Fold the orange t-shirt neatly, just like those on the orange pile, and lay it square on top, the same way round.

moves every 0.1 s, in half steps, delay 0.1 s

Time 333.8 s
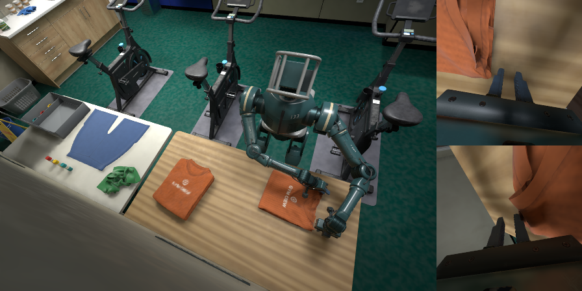C558 R624810345570568477442572538020e520764396 L602813293498600501588502453023e650754352

R505474498502502490500e494492496 L513478490497508503500
R502458499505504496508 L506460493497510508504
R499450498505506498500 L502450495498512510500
R498450501506506499500 L500452496500512509500
R496456500507506506500 L497458497499512507500
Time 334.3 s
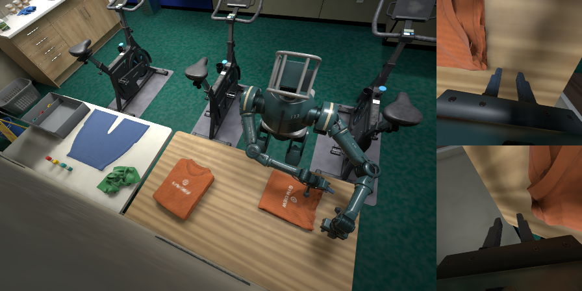C558 R625800344574564477448575542030e519761395 L605804291493600499583505445030e653751352

R492466501505506511500 L493464499498514505500
R487470506506508513500 L490466502498514505500
R483472510506508513503 L486468504497512503503
R476472511506508513500 L483468506497512503500
R471474513507508515500 L479470507498512505500
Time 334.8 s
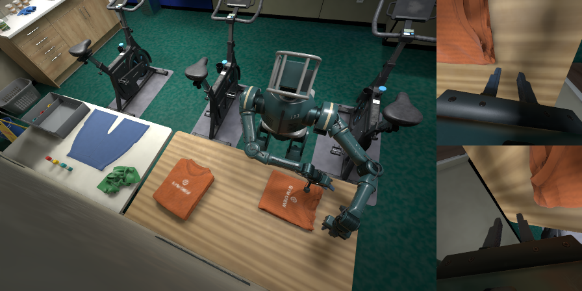C558 R622792346565572476444567549030e518753392 L602794292488599498576508435033e655748352

R466474518507506515500 L477472508498514505500
R463476521506506513500 L474472510498514505500
R457478522506508513500 L467474510497512503500
R453480523507508515500 L465476514497512503500
R452482526507506515500e466464498 L461478516498514505500
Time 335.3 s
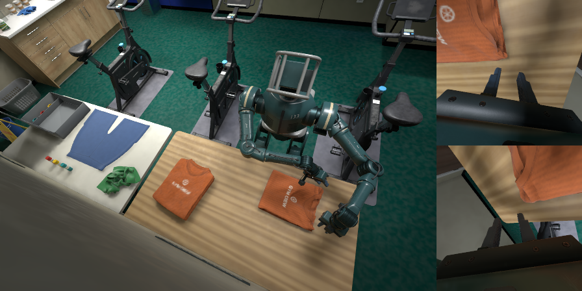C558 R611785351554581476440557557033e511745390 L595787294484599497567509427033e654746351

R450486529506506513500e467470500 L457478517498514505503
R443490530506508513503e460476503 L454480519498514505500
R443490530506508513500 L454484519497512503500
R456496524507508510500 L467492515499510503500
R466498518505508506500 L480496509501508502500
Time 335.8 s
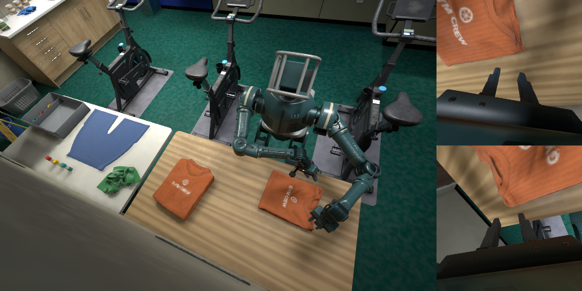C558 R597782359542588477439546564036e501738391 L584782299480598497557510419036e650746349

R463502519508512507500 L482498508499510503500
R452502524510516508500 L477498508498514501500
R440500532512520508500 L470498511498516501500
R430500534513524509500 L466498513498518501500
R426502536514526511500 L465498514496520502500
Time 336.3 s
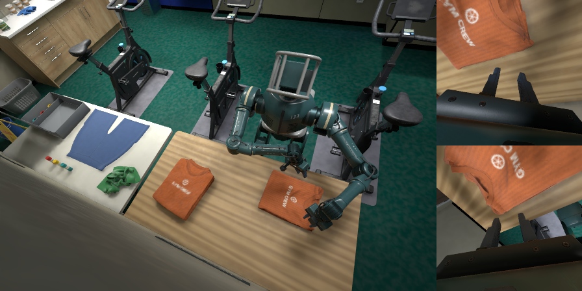C558 R584782365533592479446537576036e493736392 L578781302478598499547509412036e647746348

R427502538514524511500 L466498513497520503500
R427500538514524511500 L466496513497520503500
R427500538514524511500e454482521 L466496513498520501500
R427502538514524511500 L466498513498518501500
R427502538514524511503 L466498513496518502503
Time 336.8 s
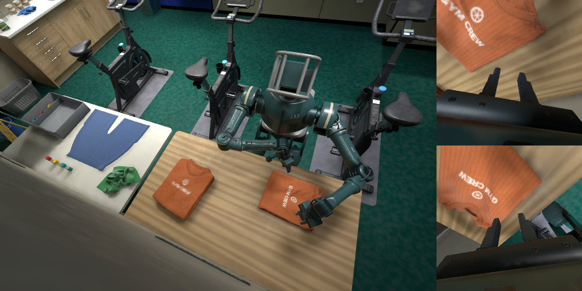C558 R564782375519597484463522590036e480732397 L569780305477597501530508405036e642746347

R428502539514526511500 L465498514497520503500
R428500539513526509500 L465496514497520503500
R427500538513524509500 L467498515498520501500
R429500537514524511500 L467498515498520501500
R435500536514522511500 L468498512498516501500
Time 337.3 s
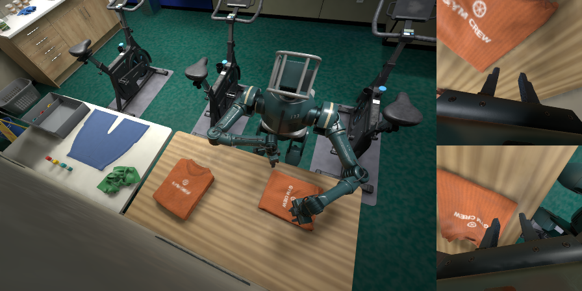C558 R544782385508599493484508598039e467730406 L559780309475597503512506401039e636746345

R443500530510518508500 L474498510499514503500
R457500522508514507500 L482498508498512501500
R472500515507510506500e485488516 L485498507498508501500
R486500508
hold
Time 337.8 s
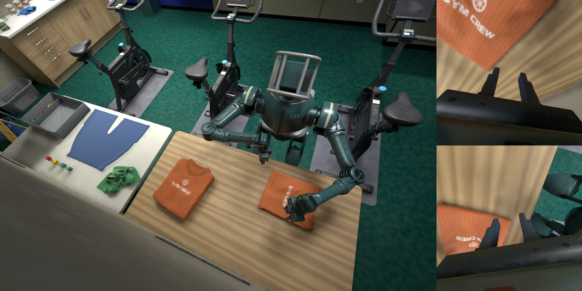C558 R532782391501600500498500600039e460729413 L554780312475597504501504400039e631747344

hold
hold
R505506498501504502500 L495506502501504502500
R511512495501508506500 L486512508500508504500
R519518494503512512500 L479520516501512506500
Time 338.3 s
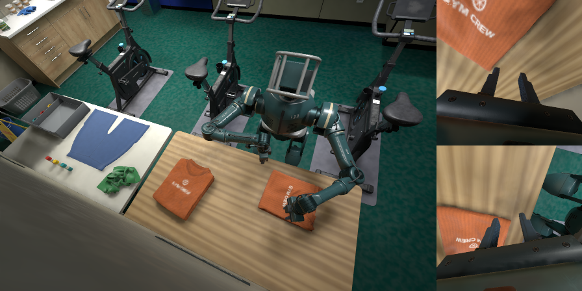C558 R533783391499600501500499600039e460728413 L553780312474596505499504400039e631747344

R524522491505514515500 L472526521501514506500
R529528491504518518500 L465532525500518509500
R533530490504520518500 L461534526500520511500
R534532489505522520500 L460536529500520511500
R536532488505522522503 L460536529500520511503
